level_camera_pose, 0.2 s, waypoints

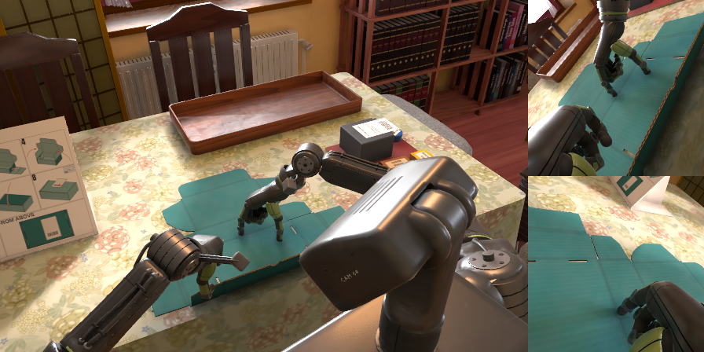R -44 775 842, -6 97 -25, -96 1 27, 54, tips 15 0 125, 15 96 125, 6 44 74, -10 41 66, -21 39 60. L -131 710 646, 1 100 9, -17 9 -98, 29, tips 16 -16 107, 16 -77 107, 6 -44 74, -10 -40 66, -21 -39 59. Base. Camera 1544, -3 58 81, 100 5 0
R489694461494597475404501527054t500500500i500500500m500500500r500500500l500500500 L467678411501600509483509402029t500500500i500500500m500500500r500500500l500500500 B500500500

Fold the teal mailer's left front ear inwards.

R490698460496597474404504527039t499509500i501487501m500500499 L464677408503600508472509404029m500501499r500501499l501501500 B500499500
